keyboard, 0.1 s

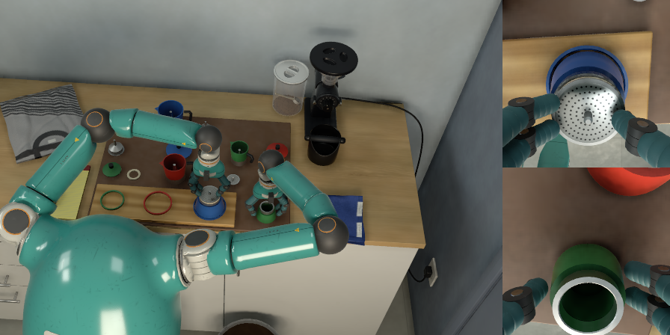R 113 1517 1050, 0 100 0, 99 0 17, 60, tips 0 -39 146, 12 38 146, -12 37 147. L -62 1443 1065, -1 100 0, 99 1 -15, 41, tips 0 29 146, 12 -29 147, -12 -29 147. Base. Camera 1551, 3 78 63, 100 -4 0

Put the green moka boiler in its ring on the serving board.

R> d1 s1 x4 thumb 0 4 0 index 0 -4 0 middle 0 -4 0 L> d1 r1 x15
